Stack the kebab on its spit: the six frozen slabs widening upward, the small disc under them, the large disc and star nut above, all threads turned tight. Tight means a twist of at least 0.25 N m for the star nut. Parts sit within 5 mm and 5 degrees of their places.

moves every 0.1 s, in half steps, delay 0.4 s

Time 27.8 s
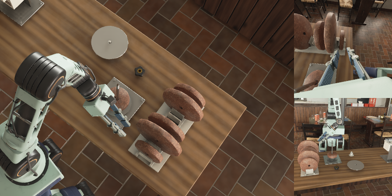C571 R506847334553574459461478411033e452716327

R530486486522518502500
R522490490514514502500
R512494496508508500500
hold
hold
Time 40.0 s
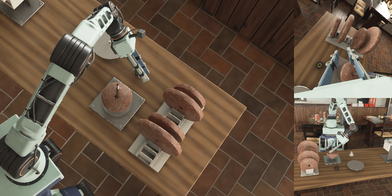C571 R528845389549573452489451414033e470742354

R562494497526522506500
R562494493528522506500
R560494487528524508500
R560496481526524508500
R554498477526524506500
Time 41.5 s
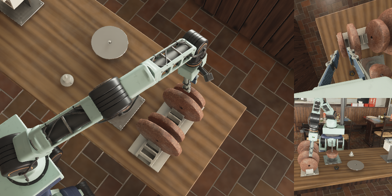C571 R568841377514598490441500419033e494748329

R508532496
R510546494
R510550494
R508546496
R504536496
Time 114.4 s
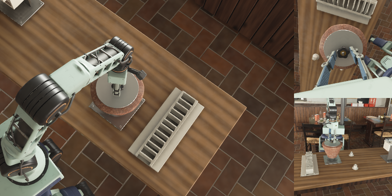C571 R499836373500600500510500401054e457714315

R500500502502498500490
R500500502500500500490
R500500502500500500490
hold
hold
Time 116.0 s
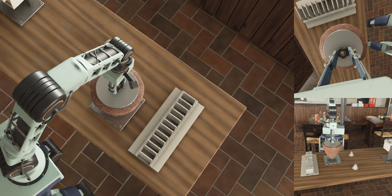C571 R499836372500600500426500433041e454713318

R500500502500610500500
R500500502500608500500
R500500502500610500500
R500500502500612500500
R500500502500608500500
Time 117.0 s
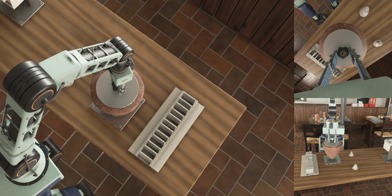C571 R499836372500600500475500597041e448713324

R500500502500610500500
R500500502500610500500
R500502502500612500500
R500502502500610500500
R500502502500610500500
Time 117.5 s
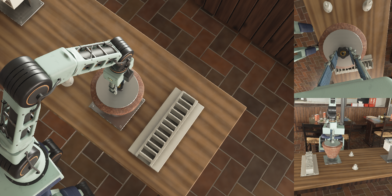C571 R499836372500600500570500572041e445713327

R500502502500608500500
R500502502500602500512
R500502502500564500500
R500500502500524500500
hold
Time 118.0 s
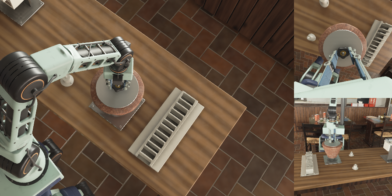C571 R499836372500600500597500477041e443714330

R500500498500492500500
R500502500500454500500
R500500500500416500500
R500500498500396500500
R500500498500392500500
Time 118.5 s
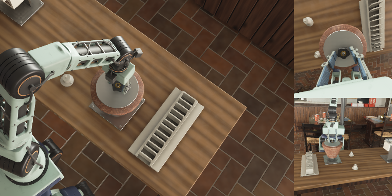C571 R499836372500600500581499442054e442714331

R500500500500394500500
R500500502500392500500
R500500500500394500500
R500500500500394500500
R500500500500394500500
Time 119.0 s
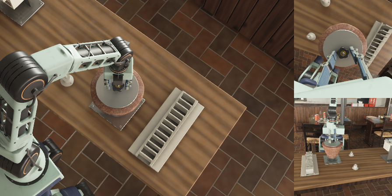C571 R499836372500600500598500521054e444713328

R500500500500392500500
R500500500500392500500
R500500500500394500500
R500500500500394500500
R502500500500392500500
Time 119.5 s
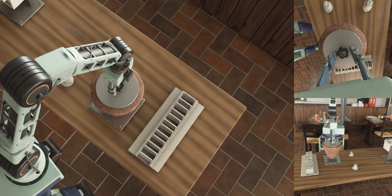C571 R499836373500600500535500594054e447713325

R500500500500392500500
R500500500500394500500
R500500498500394500500
R500500500500394500500
R500500500500392500500
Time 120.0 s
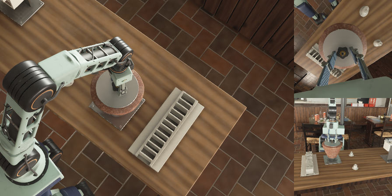C571 R499836373500600500439500579054e450713322

R500500500500392500500
R500500498500394498500
R500500500500392498500
R500500500500392500500
R502500500498394500500
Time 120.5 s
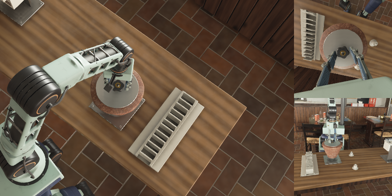C571 R499836373500600500400500491054e452713320

R500500500500394500500
R500500500500398500460
R500500498500434500460
R500500500500472500460
R500500500500492500460
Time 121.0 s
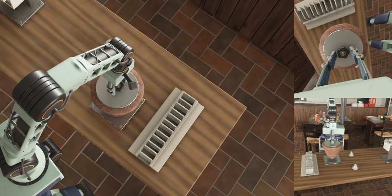C571 R500836373500600500455500411054e455714317

R500500502500498500490
R500500500500500500490
R500500500500500500490
hold
hold
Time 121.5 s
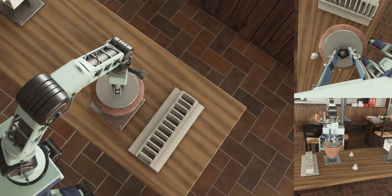C571 R500836372500600500495500400041e457714316

R500500502500546500500
R500500502500590500500
R500500502500608500500
R500500502500608500500
R500500502500608500500
R500500502500610500500
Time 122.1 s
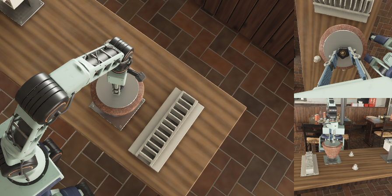C571 R500836372500600500463500407041e455714317

R500500502500610500500
R500500502500608500500
R500500502500608500500
R500500502500610500500
R500500502500608500500
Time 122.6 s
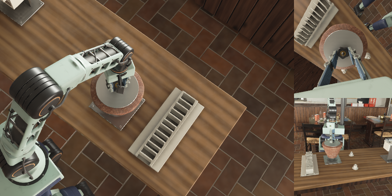C571 R499836372500600500401500483041e452713320

R500500502500608500500
R502500502500610500500
R502500502500610500500
R502500502500608500500
R502500502500608500500
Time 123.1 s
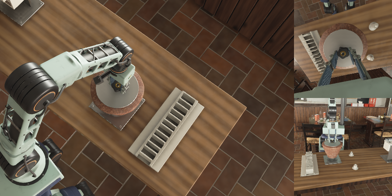C571 R499836372500600500433500574041e450713323

R502500502500608500500
R502500502500610500500
R502500502500608500500
R502500502500608500500
R502500500500610500500
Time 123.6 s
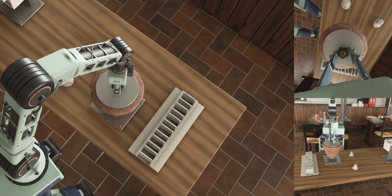C571 R499836372500600500529500596041e447713326

R502500500500608500500
R500500500500608500500
R500500500500608500500
R500500500500606500500
R500500500500602500513
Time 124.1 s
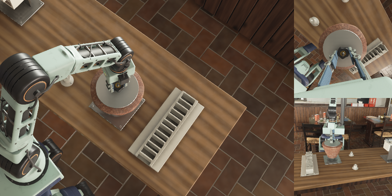C571 R499836372500600500597500526041e444713328

R500500500500564500500
hold
hold
R500502500500492500500
R500500500500456500500
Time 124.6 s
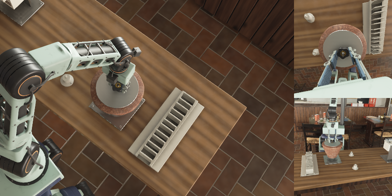C571 R499836372500600500581500442052e441714331

R500500500500418500500
R500500500500400500500
R500500500500396500500
R500500500500394500500
R500500500500396500500
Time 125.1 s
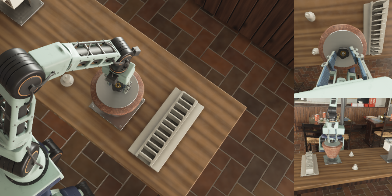C571 R499836372500600500595500469054e442714330

R500500500500396500500
R500500500500398500500
R500500500500396500500
R500500500500396500500
R500500500500396500500
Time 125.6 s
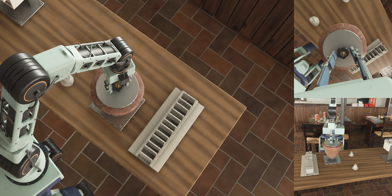C571 R499836372500600500579500562054e445713327

R500500500500398500500
R500500500500396500500
R500500500500394500500
R500500500500396500500
R500500500500398500500
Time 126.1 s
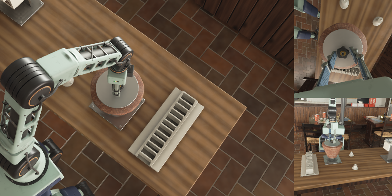C571 R499836372500600500494500600054e448713325

R500500500500398500500
R500500500500396500500
R500500500500396500500
R500500500500396500500
R500500500500396500500
